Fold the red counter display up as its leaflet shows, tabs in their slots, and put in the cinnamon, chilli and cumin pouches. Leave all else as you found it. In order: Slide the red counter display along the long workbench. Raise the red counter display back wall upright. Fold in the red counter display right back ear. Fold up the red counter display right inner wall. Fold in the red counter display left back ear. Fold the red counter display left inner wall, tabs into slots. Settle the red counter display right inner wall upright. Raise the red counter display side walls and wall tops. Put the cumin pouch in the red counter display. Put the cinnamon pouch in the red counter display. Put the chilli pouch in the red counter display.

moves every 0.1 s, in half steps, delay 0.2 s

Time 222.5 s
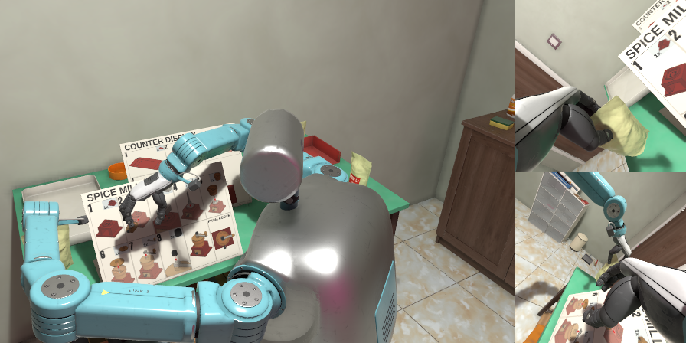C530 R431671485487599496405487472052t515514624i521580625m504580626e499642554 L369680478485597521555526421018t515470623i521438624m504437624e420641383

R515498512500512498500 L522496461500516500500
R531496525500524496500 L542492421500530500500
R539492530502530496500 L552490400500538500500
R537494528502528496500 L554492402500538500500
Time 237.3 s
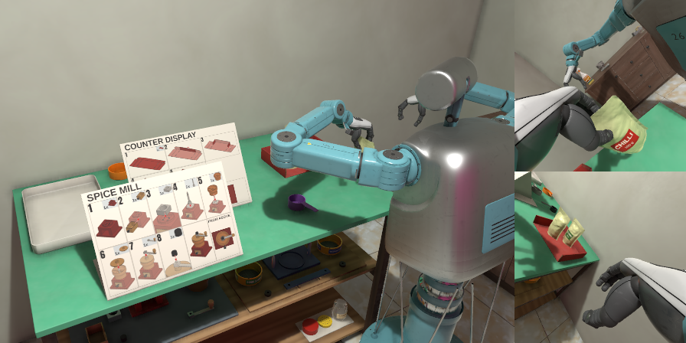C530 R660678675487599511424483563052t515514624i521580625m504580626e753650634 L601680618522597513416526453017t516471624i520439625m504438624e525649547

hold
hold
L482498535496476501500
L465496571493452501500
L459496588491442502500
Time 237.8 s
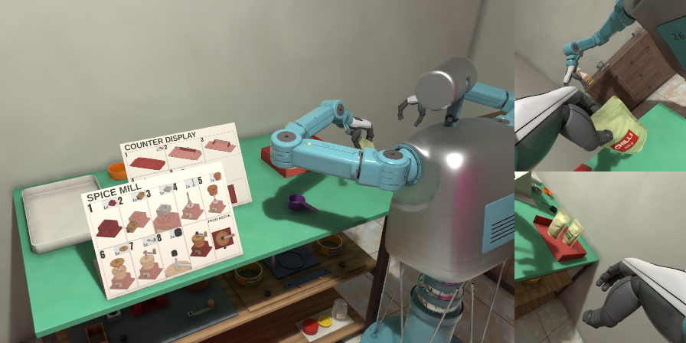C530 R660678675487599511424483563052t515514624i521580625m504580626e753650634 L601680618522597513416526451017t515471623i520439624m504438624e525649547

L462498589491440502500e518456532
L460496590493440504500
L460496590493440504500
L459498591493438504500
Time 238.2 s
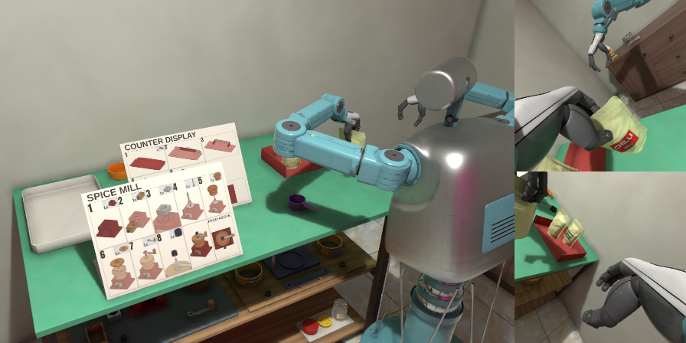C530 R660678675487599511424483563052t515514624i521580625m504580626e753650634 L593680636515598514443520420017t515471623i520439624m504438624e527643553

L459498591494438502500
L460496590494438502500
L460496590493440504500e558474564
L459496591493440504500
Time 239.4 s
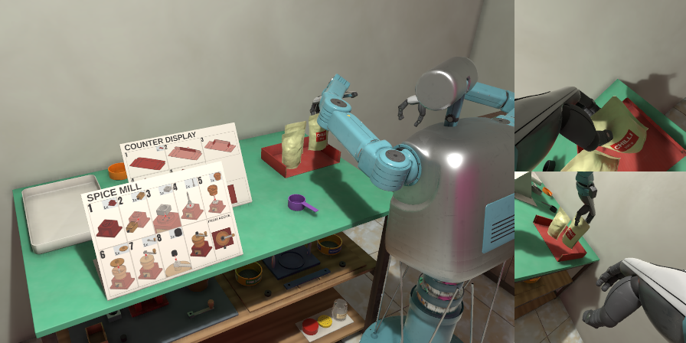C530 R660678675487599511424483563052t515514624i521580625m504580626e753650634 L570686685498600504549504413017t515471623i520439624m504438624e566638589

L500550500501500502500e494544499
L500528500e497526500
hold
L499504498
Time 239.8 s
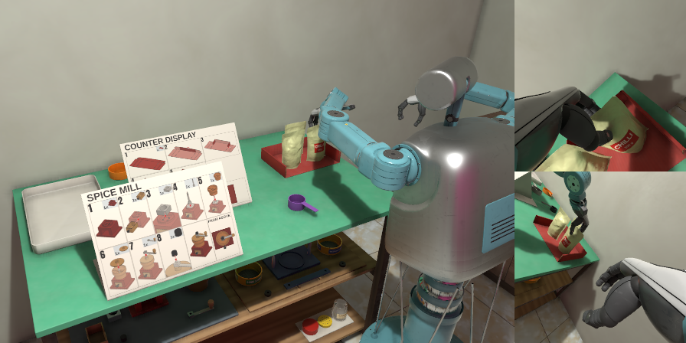C530 R660678675487599511424483563052t515514624i521580625m504580626e753650634 L570699686498600504550505413017t515471623i520439624m504438624e567649591

hold
L500504500
Lt501483495i500511497m500506498
Lt500496499i500503499m500501499
Lt500501500i500499500m500499500
Lt500501500i500499500m500499500
Lt500501500i500498500m500498500
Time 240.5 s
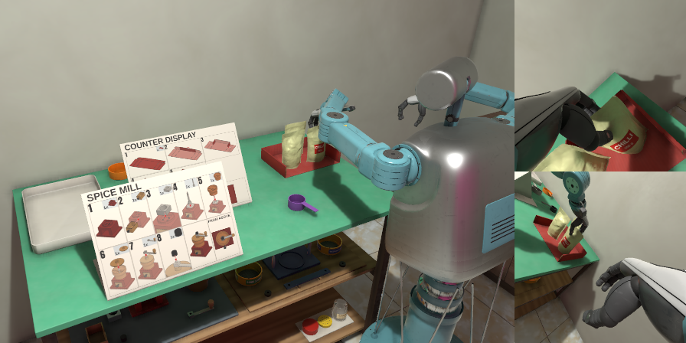C530 R660678675487599511424483563052t515514624i521580625m504580626e753650634 L570699686497600505550505413019t515472624i520438625m504437624e566650591

Lt500502500i500498500m500498500
L500502500t500506500i500493500m500493500
Lt500513500i500486500m500487501
Lt500514500i501486500m500487501
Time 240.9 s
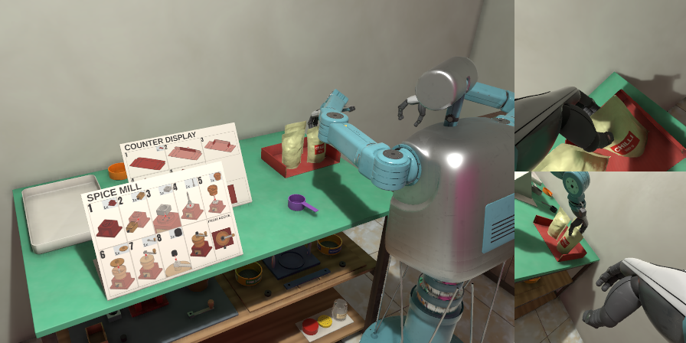C530 R660678675487599511424483563052t515514624i521580625m504580626e753650634 L570700686497600504550505413025t515474624i520435625m504434624e566650591

Lt500509500
Lm500496500
hold
hold
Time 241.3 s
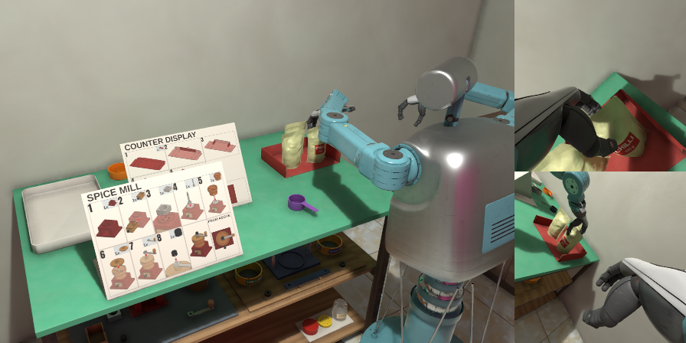C530 R660678675487599511424483563052t515514624i521580625m504580626e753650634 L570700686497600504550505413052t515487624i521420625m504421625e566651591

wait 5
L500488500
L500454500
L500420497
L498400488
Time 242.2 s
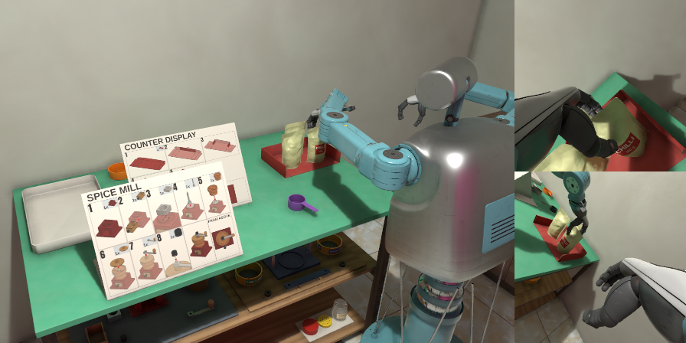C530 R660678675487599511424483563052t515514624i521580625m504580626e753650634 L570698686497600504550505413053t515488624i521420625m504420625e566650591

L495406473500502500500
L489436446501504502500e433460460
L485464419504506502500e405470441
L482480400503508500500e397480422
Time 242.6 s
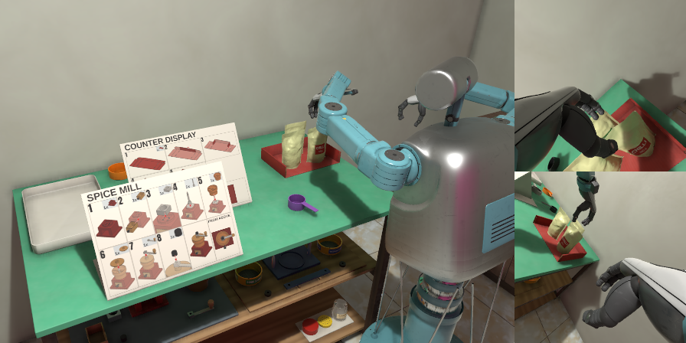C530 R660678675487598511424483563052t515514624i521580625m504580626e753650634 L569679682497600505549506413053t515487624i521420625m504420625e564641589

L482482393503510500500e407486419
L483482392501510502500e419486414
L482484390501508502500
L482484390503508500500
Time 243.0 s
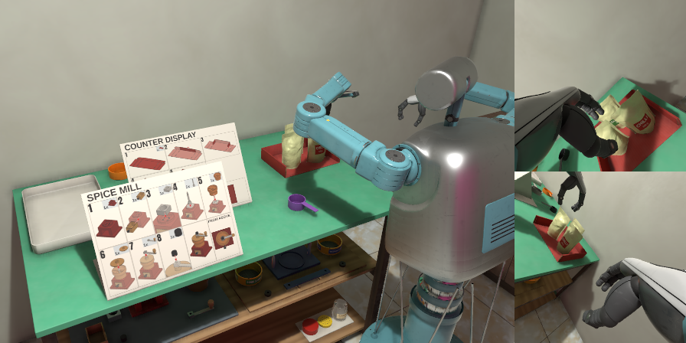C530 R660678675487598511424483563052t515514624i521580625m504580626e753650634 L566674662496600509543510410053t515487624i521420625m504420625e544636574

L482482390503508500500
L482482390501508502500
L484484396501508502500
L489492431500506500500
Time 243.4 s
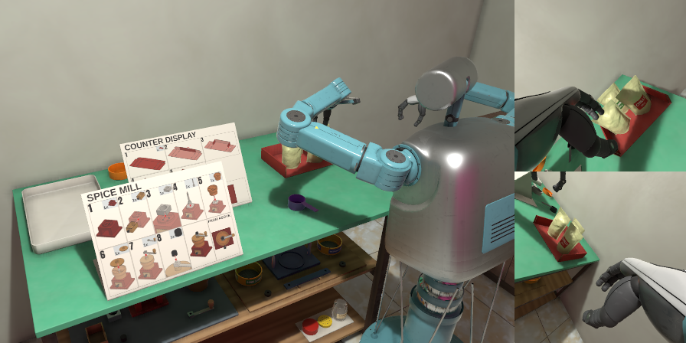C530 R660678675487598511424483563052t515514624i521580625m504580626e753650634 L562670639495599513538513408053t515487624i521420625m504420625e530635555

L497498471
L500502497
hold
hold
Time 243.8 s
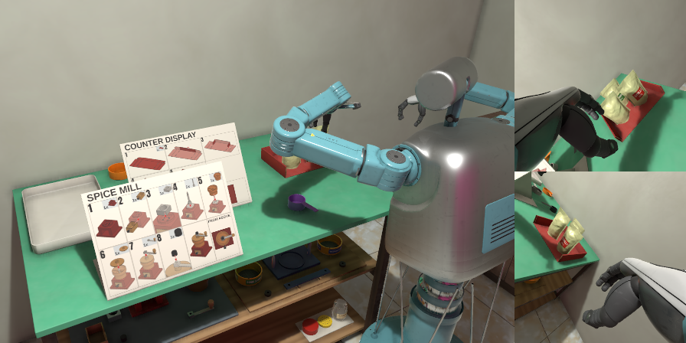C530 R660678675487598511424483563052t515514624i521580625m504580626e753650634 L560668628495599514535514407053t515487624i521420625m504420625e524636542

hold
L500500500
hold
hold
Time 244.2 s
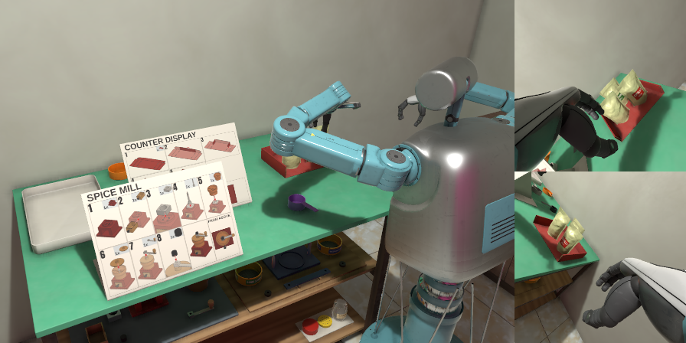C530 R660678675487599511424483563052t515514624i521580625m504580626e753650634 L560668628495599513535514407053t515487624i521420625m504420625e524636543

hold
hold
hold
hold
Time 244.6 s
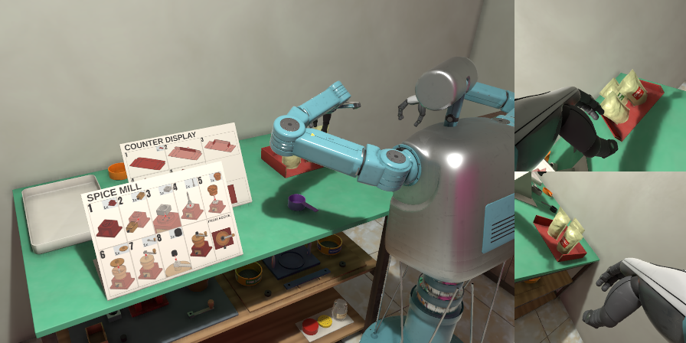C530 R660678675487599511424483563052t515514624i521580625m504580626e753650634 L560668628495599513535514407053t515487624i521420625m504420625e524636543

done
